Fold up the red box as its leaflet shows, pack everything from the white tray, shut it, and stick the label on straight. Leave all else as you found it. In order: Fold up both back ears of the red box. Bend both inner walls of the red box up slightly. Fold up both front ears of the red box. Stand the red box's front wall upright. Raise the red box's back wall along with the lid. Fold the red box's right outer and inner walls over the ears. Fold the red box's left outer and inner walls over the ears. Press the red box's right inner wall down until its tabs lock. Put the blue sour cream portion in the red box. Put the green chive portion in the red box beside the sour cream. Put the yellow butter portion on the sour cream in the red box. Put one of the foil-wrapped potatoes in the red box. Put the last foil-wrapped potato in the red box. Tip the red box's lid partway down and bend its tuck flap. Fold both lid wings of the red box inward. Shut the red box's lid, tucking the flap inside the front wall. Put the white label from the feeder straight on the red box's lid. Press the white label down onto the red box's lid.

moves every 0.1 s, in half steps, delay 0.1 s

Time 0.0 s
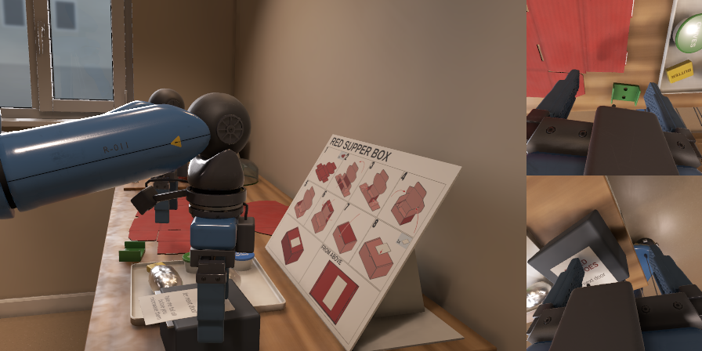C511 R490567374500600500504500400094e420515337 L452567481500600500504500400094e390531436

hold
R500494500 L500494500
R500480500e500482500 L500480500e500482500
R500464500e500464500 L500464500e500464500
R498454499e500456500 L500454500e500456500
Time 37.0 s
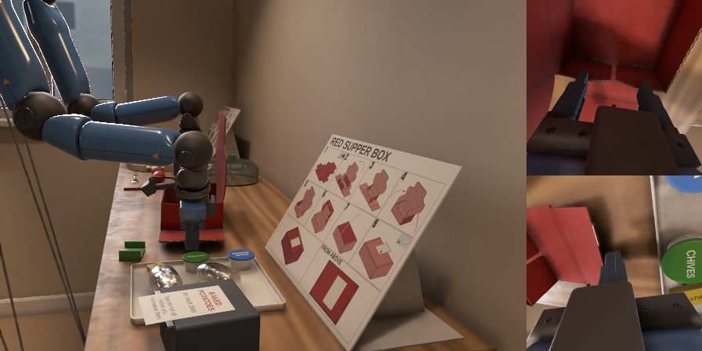C511 R466583477494594535516535408000e393515470 L449569576501600500402501483072e370518580

R502490529528500505540
R499478534530500505540
R497468533531500508540
R500462528529500507540
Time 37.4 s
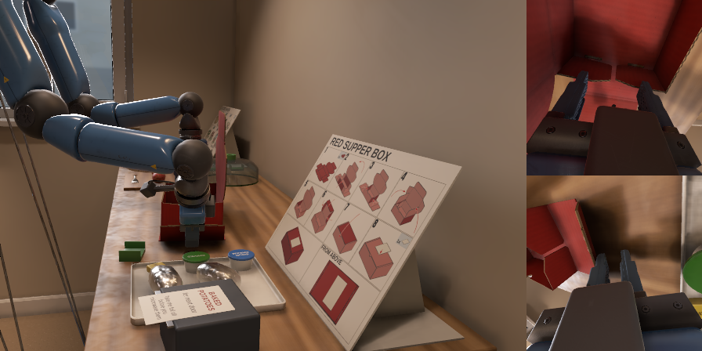C511 R465579483491583555515555418027e395514467 L449569576501600500402501483072e370518580

R501460530526500504538
R500458539524500505500
R497464546519500506500
R496472552516500504500
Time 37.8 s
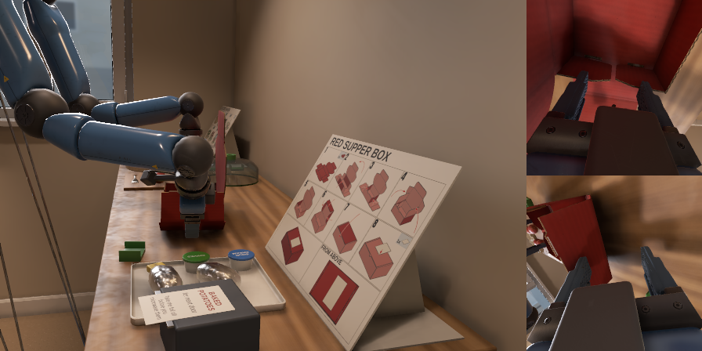C511 R464570490488571570512571430073e396513466 L449569576501600500402501482071e370518580

R495482561512500503500
R493490566510500502500
R493496572
R491500578 L504522501499500502495
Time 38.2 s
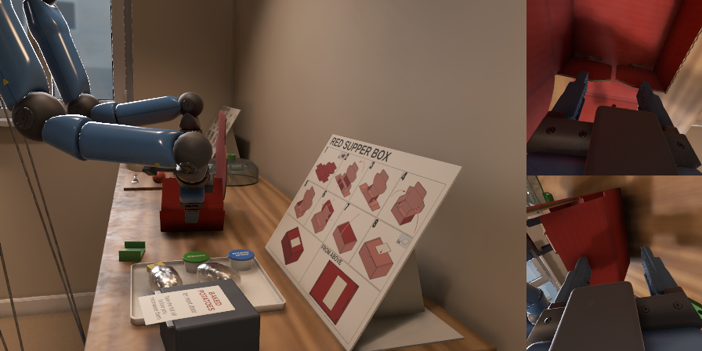C511 R462565503487564575511577437073e392515470 L449569576501600500402501482071e370518580

R490506584496500500500
R491514582488500497497
R499522558477506489500
R506526528467512480493
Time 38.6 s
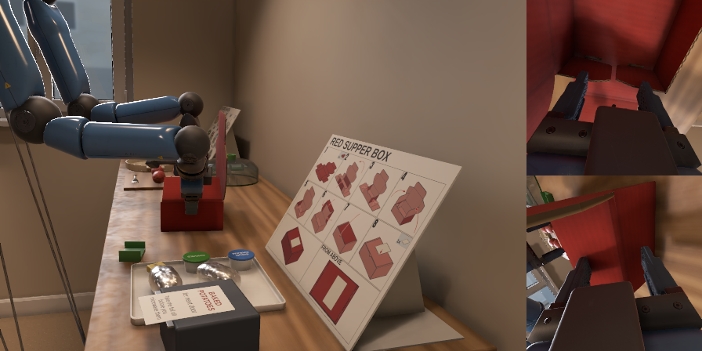C511 R459567521489570571512572431073e388517476 L449569576500600500402500482069e370518580

R511524511466514478500 L503520503
R511526504468514477488
R511528504471512476500
R511528504474512474494
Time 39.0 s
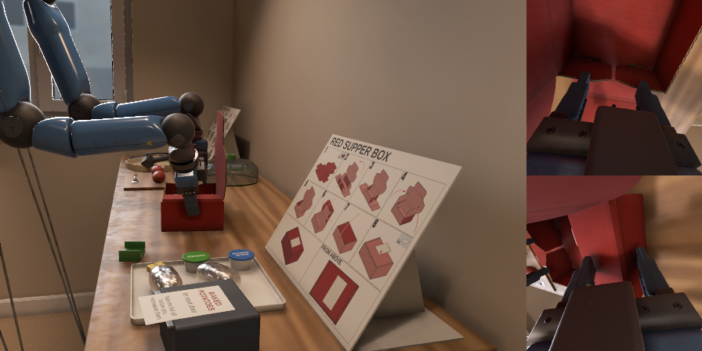C511 R460571522509585551515550414060e378520479 L449569576501600500402501482067e370518580

R512528503475510475500
R514532503480508475490
R513532499482508476491
R511532500485506477490 L502520501
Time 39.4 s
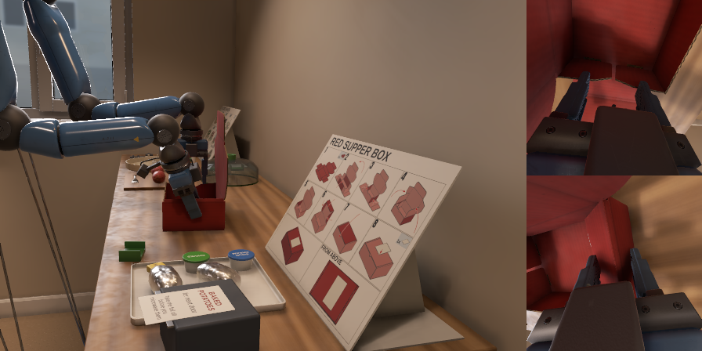C511 R462576522530589533516530406045e369522479 L449569576500600500402500482067e370518580

R512528496487504480492
R510524491481502484500
R508520490463502485500
R506516490449502488500
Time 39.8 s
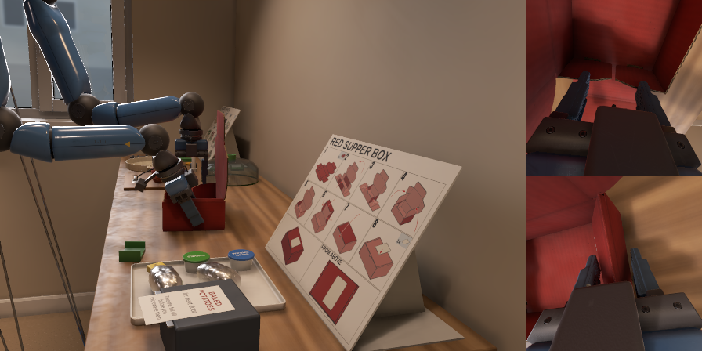C511 R463581521544588519517513402038e365523479 L449569576500600499402500482067e370518580

R505508487464500494471
R507504483
R507504483
hold
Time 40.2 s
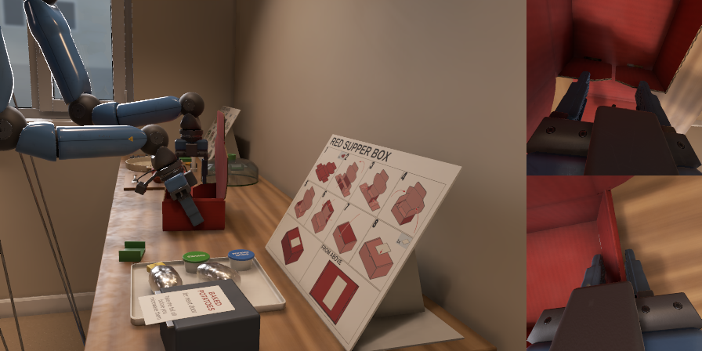C511 R464582519548588502518493402025e366522481 L449569576500600499402500482067e370518580

R504506495499502502500
hold
hold
hold
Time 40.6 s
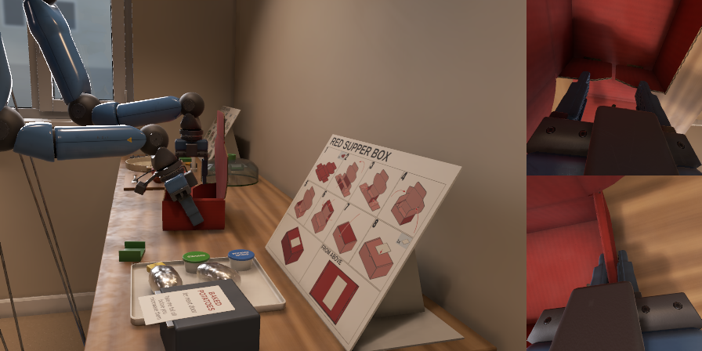C511 R464582518547588506519496402013e365522480 L450569576500600500402500482066e370518580

R503508497494504500509
R504512500496504500500
R504516501500502500500
R504520501504504501500
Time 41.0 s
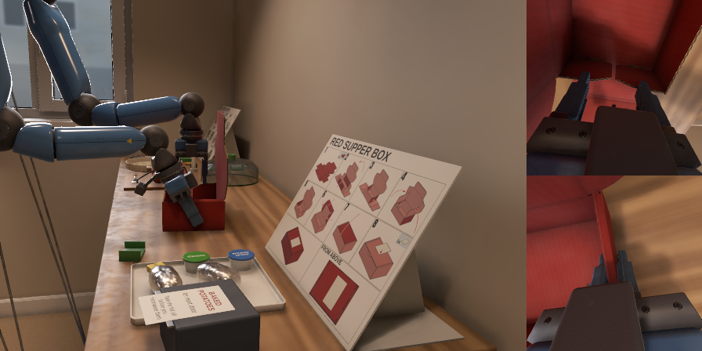C511 R464582518547588507519498402012e365522480 L450569575500600500402500482066e370518580

R504526500502504501509
R503530499499502502509
R503536497
R503540497
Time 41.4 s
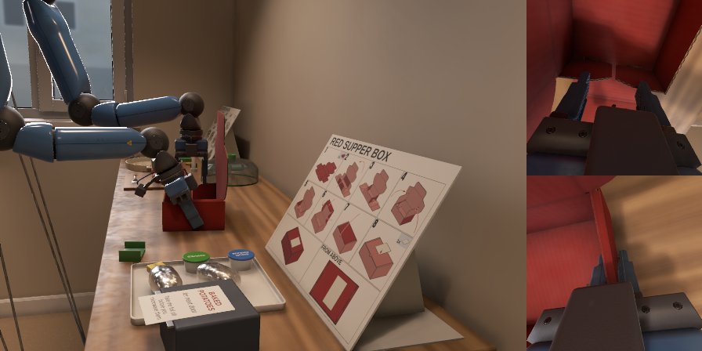C511 R464584518546589508517500402015e366522480 L450569576501600499402501482067e371517580

R505540498501500498500
R505540498
R505540498
R507540498501500496510
R507540498501500496503
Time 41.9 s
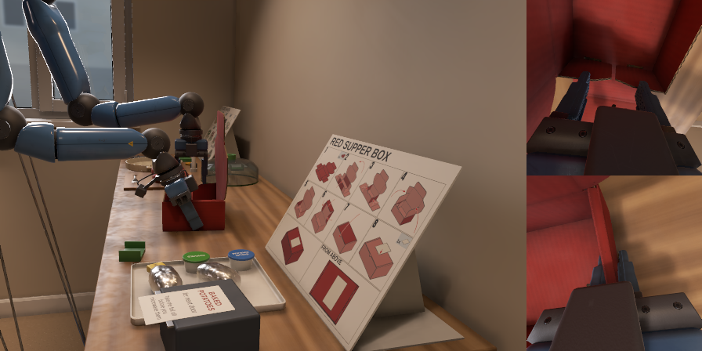C511 R463584518544589508517500401015e367522481 L449569576501600499402501482066e371517580

hold
hold
R507538498500500494497
hold
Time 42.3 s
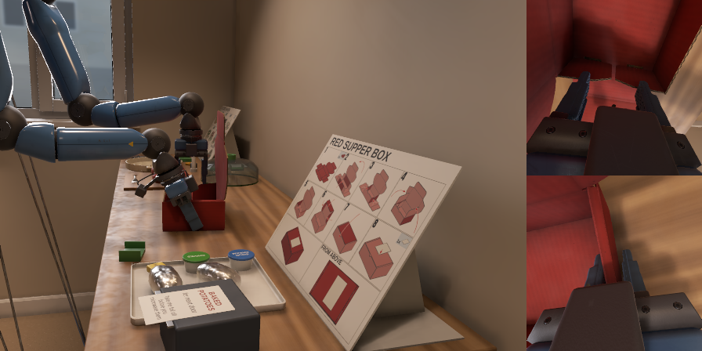C511 R463585518544590508517501402025e367522481 L449569576501600499402501482066e371517580

hold
hold
R508538497500500494497
hold
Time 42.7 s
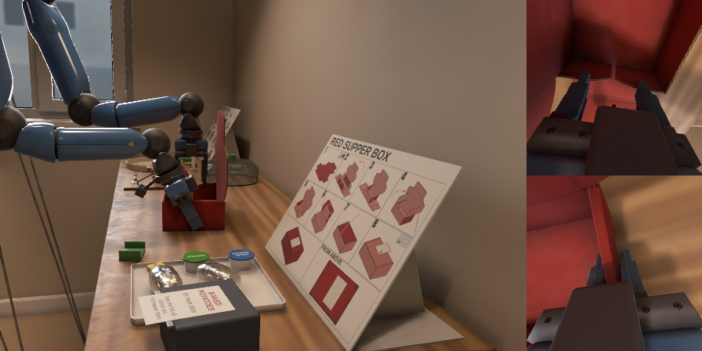C511 R463585518544589509518501402022e367522481 L449569576501600499402501482066e371517580

hold
R508538497500502496497 L501516503
R507530498 L499490513501498503500
R506520500500502494494 L499464525499492502460
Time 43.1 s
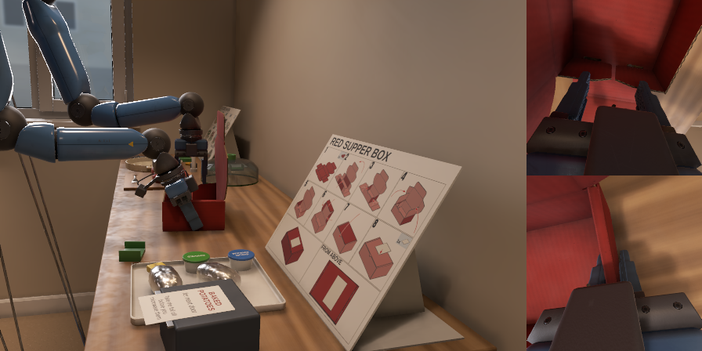C511 R463585518543590509518501402018e367522481 L449569576500600499402500482066e371517580

R506512500 L499464545495462502460
R506506502500500494500 L493482566491432505460
R506506502 L491498578491420507500
R506506502 L491508578490420509460
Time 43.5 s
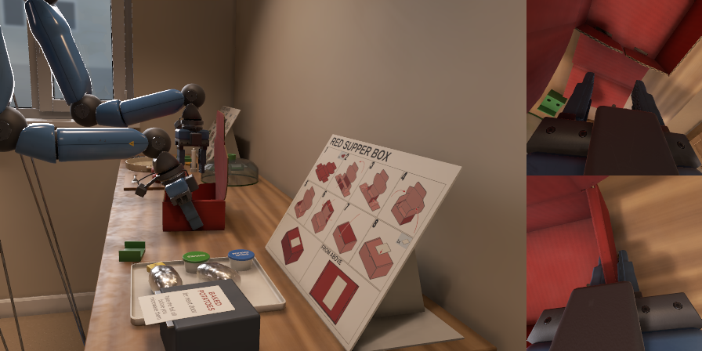C511 R463584518544590508517500402014e366522480 L448563588499600494415496448048e370518584

L489518575490420509460
L489526575491418507500
L488534573491418507500
L489538571491420507500
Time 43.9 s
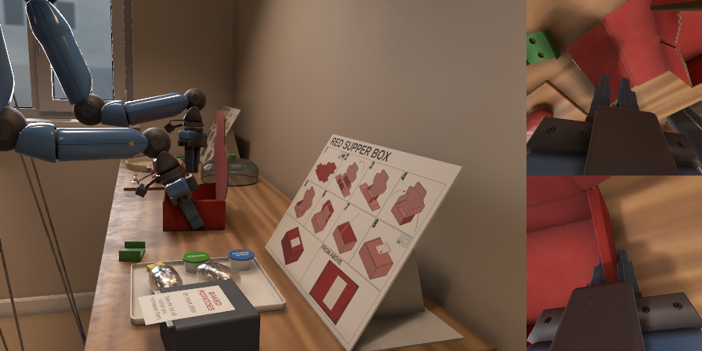C511 R464584518544589508518500402014e366522480 L445567605499599485462486408008e369518590

L491536567493424508500
L490530558493434506500
L495518535497460503500
L500508511499488502500
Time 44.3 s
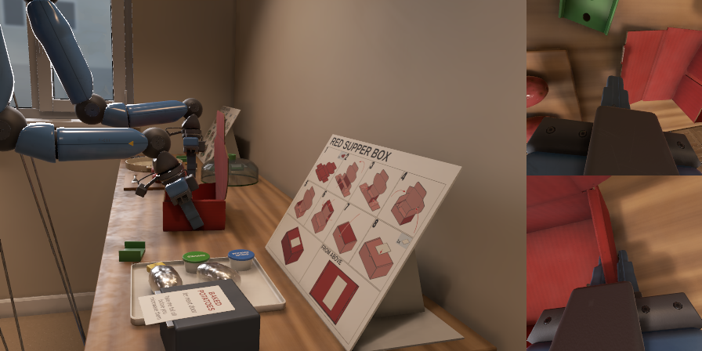C511 R464584518544589508518500402014e366522480 L442574618504598480515479403000e368517595

hold
hold
hold
L500500500500500500500
L501514496496500499500
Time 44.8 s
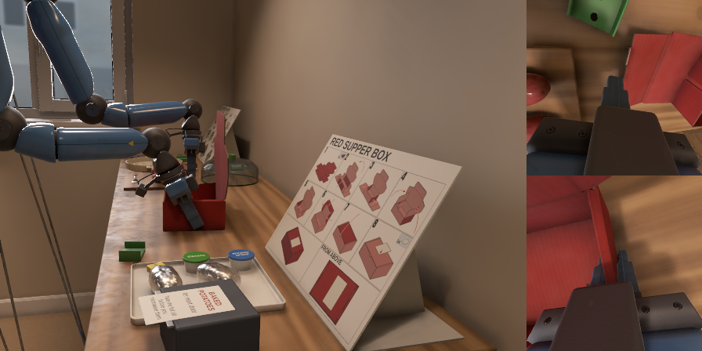C511 R464584518545589508518500402014e366522480 L442575619504598480517479404000e368517596

L503536493492500499500
L504546491486500499500
L504542491480500496500
L505528487478500496500
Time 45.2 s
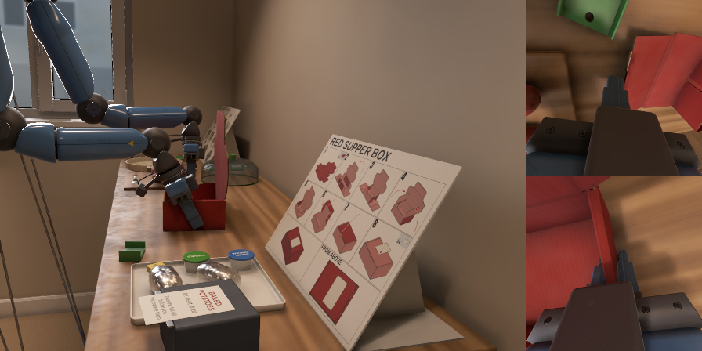C511 R464584519545589508518500402014e366522480 L442581617505596473517473405000e369517597

L504512480476500495500
L506494474474500494540
L507480471470500495540
L506472468467500496540
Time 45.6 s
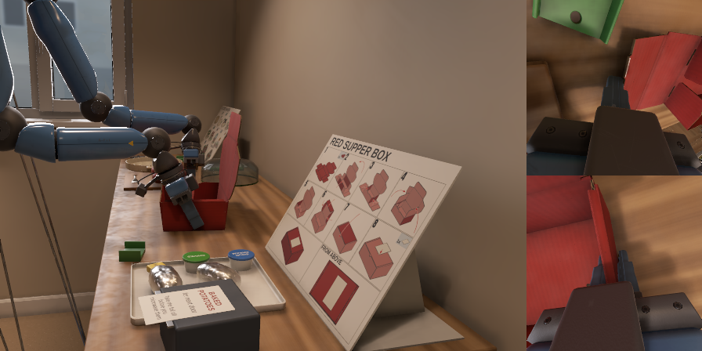C511 R464584519545589508518500402014e366522480 L443583614509590456515455412000e371516600

L507464472470500495540
L505458470472500495540
L507456466474500496540
L507458460477500497540
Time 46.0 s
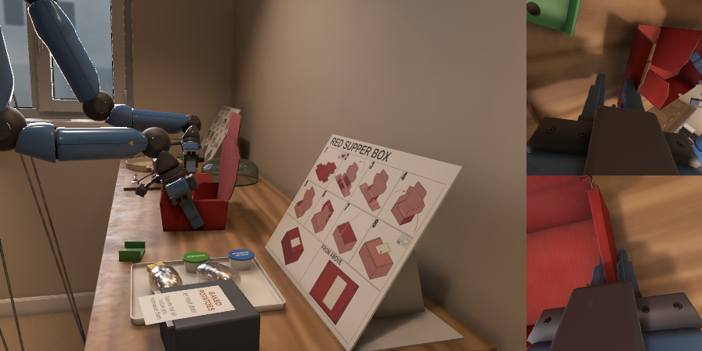C511 R464584518545589508518500402014e366522480 L444575607512577437513436425033e371515602

L510466452484500498500
L511476444488502497500
L514484439490502498500
L514490432492500499500
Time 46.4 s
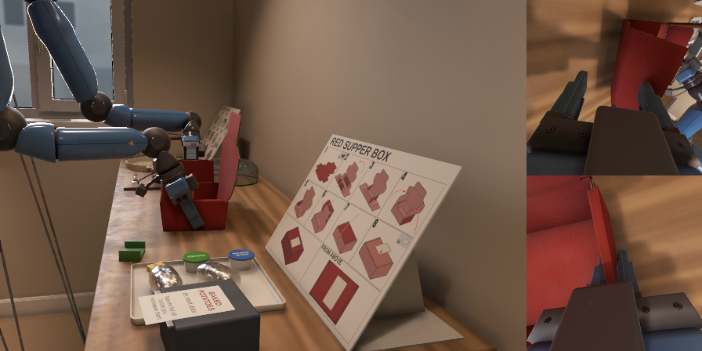C511 R464584519545589508518500402014e366522480 L446568596513567427512426434073e370516600

L514496428
L514502422502500501500
L517508414507500503500
L515518429517498500496
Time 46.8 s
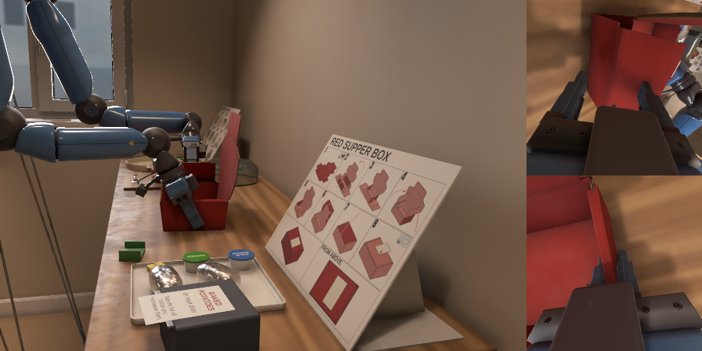C511 R464584519545589508518500402014e366522480 L449566580514565425511424436073e368518594

L513524462532492495500
L510524487540486490492
L510522497539486488500
L509522499536488486493
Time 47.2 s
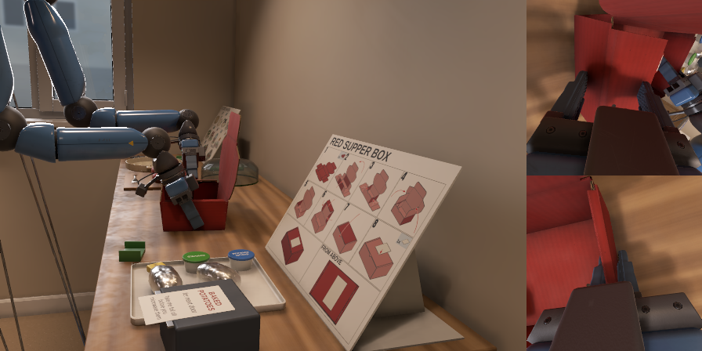C511 R464584518545589508517500402014e366522480 L452570570520579442514439422068e362520587

L511526500534488485500
L513528501532490485492
L509528504532492485500
L510530502528492483491
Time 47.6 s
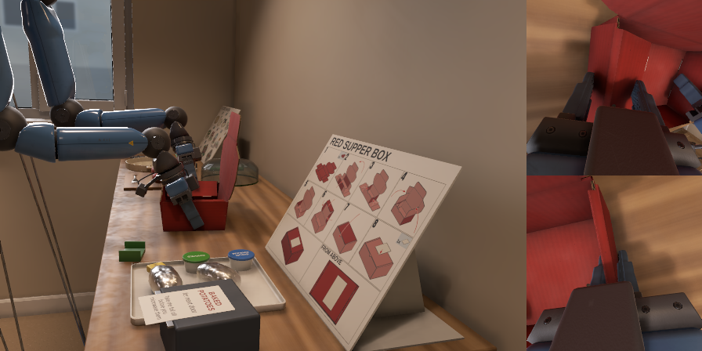C511 R464584518545589508517500402014e366522480 L453574571533589468516461409054e354522583

L510532506522492483492
L509530504519494484490
L508528507519498486491
L504524510528500494500
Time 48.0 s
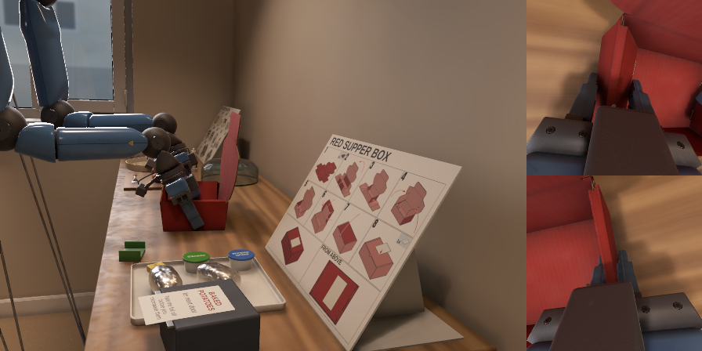C511 R464584518545589508517500401014e366522480 L454579572546588488517478404045e348523582

L503520510547500506500
L502510512545498507470
L500502515523498503500
L500500515
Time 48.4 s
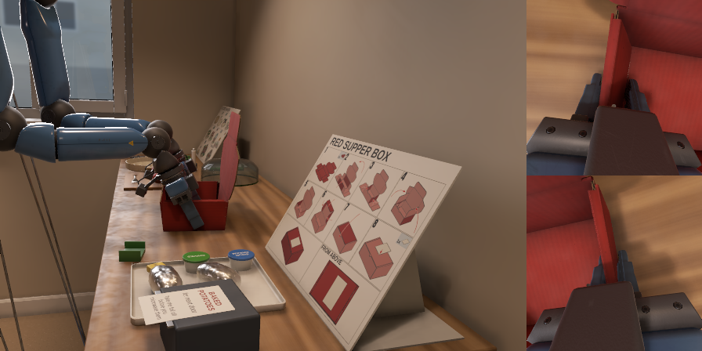C511 R464584518545589508517500401014e366522480 L455583574546588514517506402036e350522580

L500500511
L500502504497500501500
hold
L502504501
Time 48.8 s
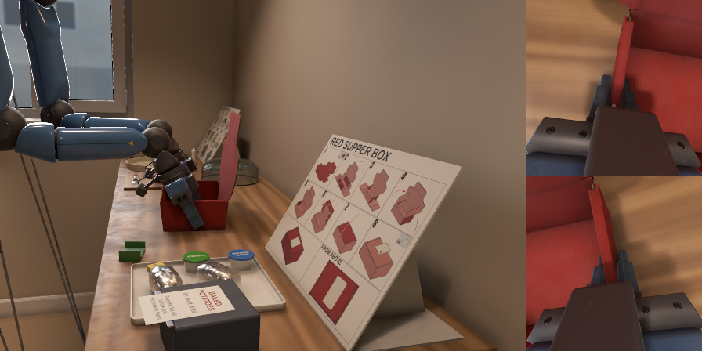C511 R464584518545589508517500401014e366522480 L454582576546588512517505402014e349522581

hold
hold
hold
R501510503500500496496 L502508501507500503509
R501510503500500496509 L502512501506500502500
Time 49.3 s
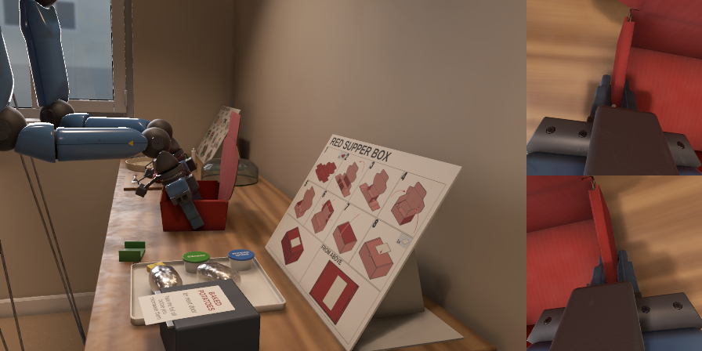C511 R464584518545589508517500401014e366522480 L454582576546588511517503402013e349523581

L500516500502500501500
L500520500497500501500
L499528502497500501500
L501532503498500499509
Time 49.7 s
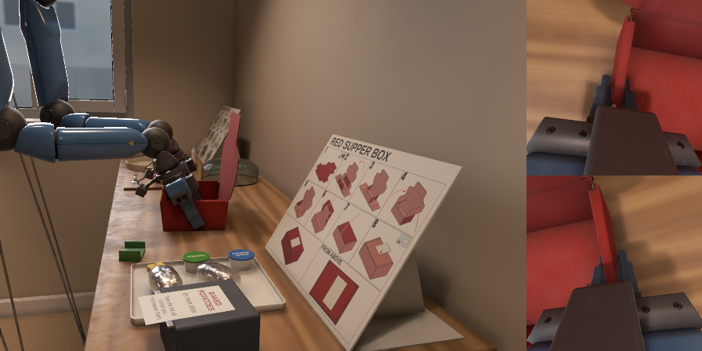C511 R464584518545589508517500401013e366522480 L454583576546588509518501402014e349522581

R501512503501500498500 L501538503
L500542504
L500544504
L500546504
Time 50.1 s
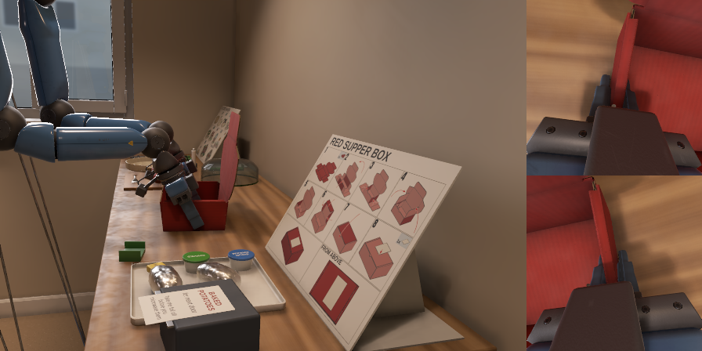C511 R464584518545589508517500401014e366522480 L454584576545589509518500402014e350522581

hold
R501512503501500498522 L502544505500500496522
hold
hold
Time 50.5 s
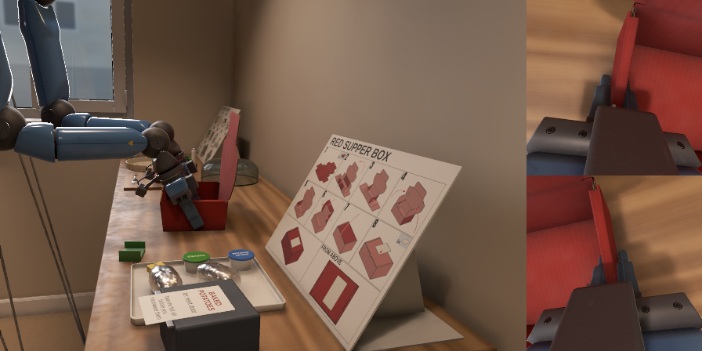C511 R464584518545589508517500401014e366522480 L454584576544589508518500402014e350522581

hold
hold
L504542506503500493500
R502512501
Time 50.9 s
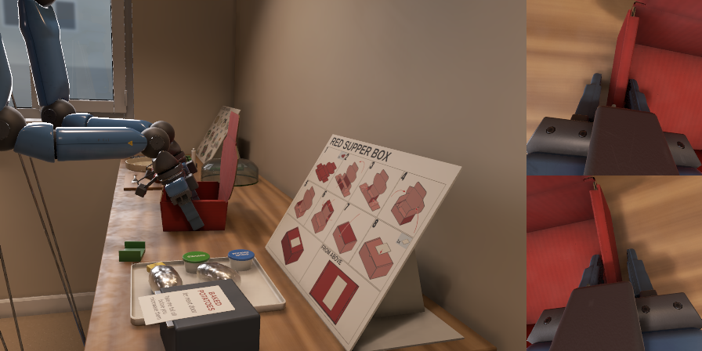C511 R464584518546589508517500402036e366522480 L454585576544590507518499402036e351522581

hold
hold
hold
hold
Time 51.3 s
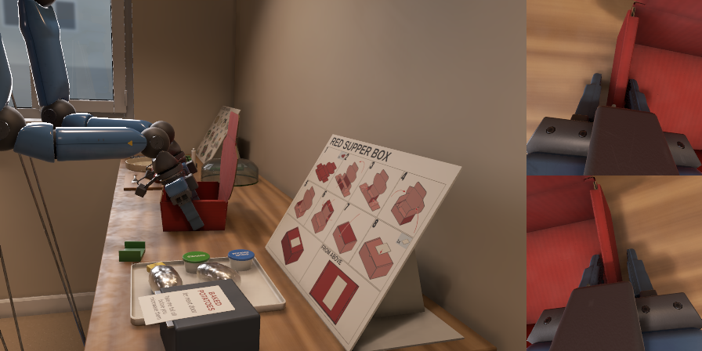C511 R464584518546589508517500402036e366522480 L454585576544590507518499402036e351522581

hold
hold
hold
hold
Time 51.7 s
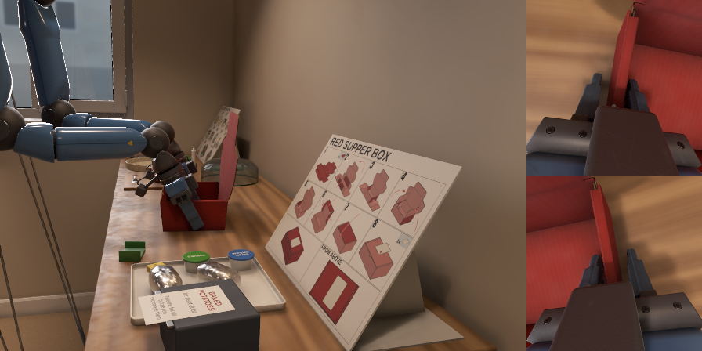C511 R464584518546589508517500402036e366522480 L454585576544590507518499402036e351522581

L504528506
L502514505
L503498503
L503484503
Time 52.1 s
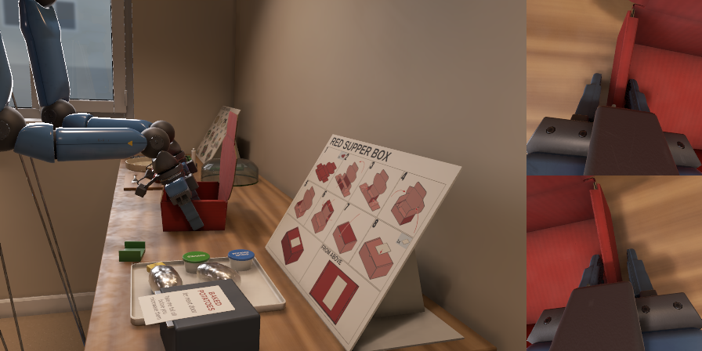C511 R464584518545589508517500402036e366522480 L454584576544590508517500402036e350522581

L502484501
hold
hold
hold
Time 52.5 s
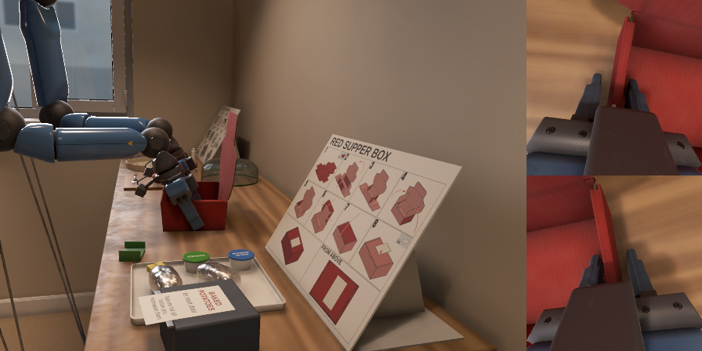C511 R464584518546589508517500402036e365522480 L454582576546588508518500402036e348523581

hold
hold
L500500500
L498500499
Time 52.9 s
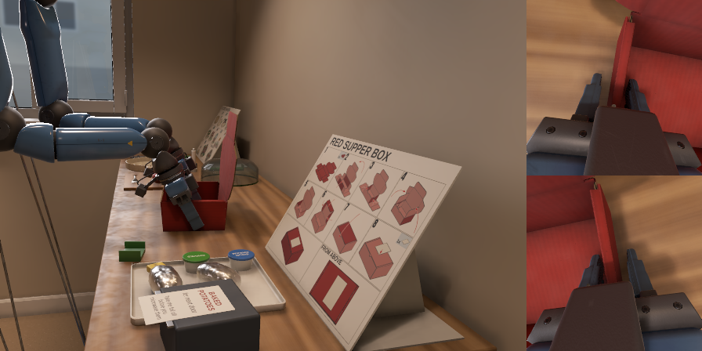C511 R464584518546589508517500402036e365522480 L454582576547588509518500402036e348523581

hold
hold
R504518501
R504526501
R504532501
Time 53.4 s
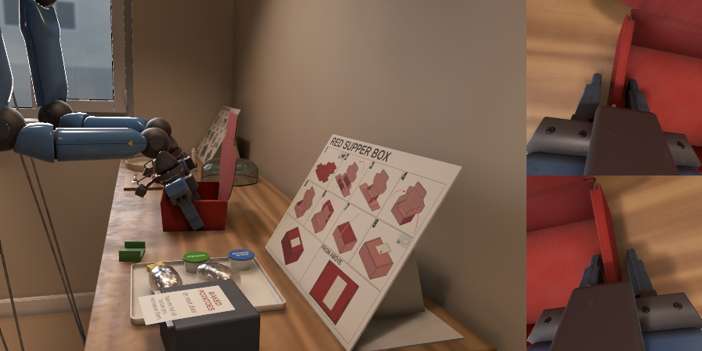C511 R464584518545589508518500402036e366522480 L453581576547588509518500402036e347523581

R503536499
R503538499
R503540499
hold
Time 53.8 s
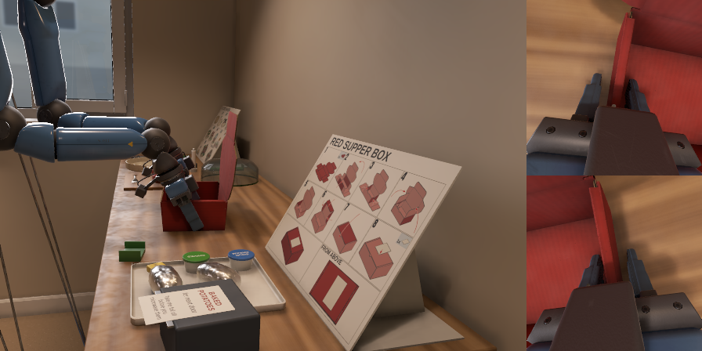C511 R464584519545589509518501402036e366522480 L453581576547588509518500402036e347523581

hold
R504522500
R504506500
R504488500
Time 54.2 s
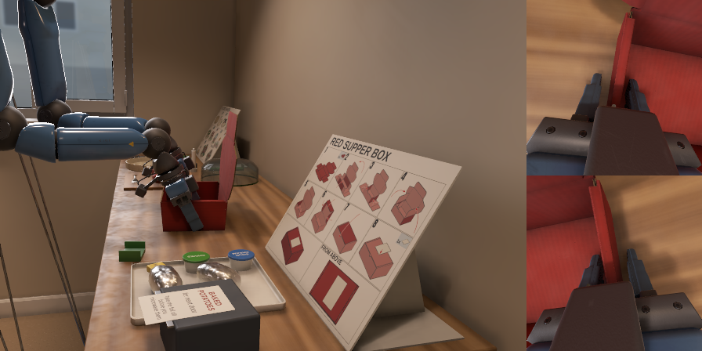C511 R463584519543590509518501402036e367522480 L453581576547588509518500402036e347523581

R504474500
R502478501
R498490499
hold
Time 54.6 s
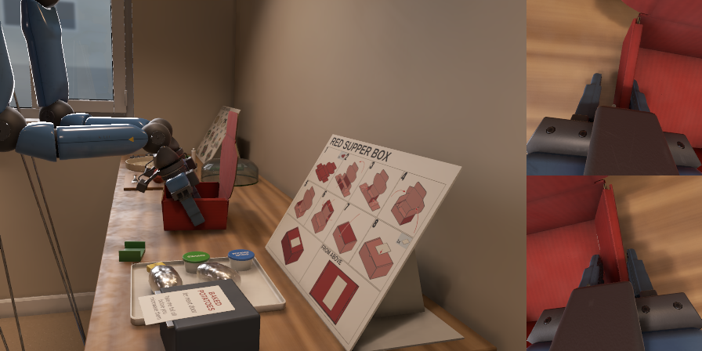C511 R464581519545589508517500402036e365523480 L454582576547588508518500402036e347523581

hold
hold
hold
hold
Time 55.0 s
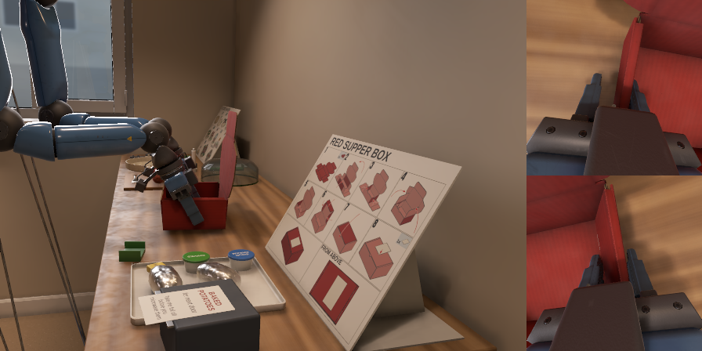C511 R464580518546588508517500401036e365522480 L454582576547588508518500402036e347523581

R500500500
hold
hold
hold
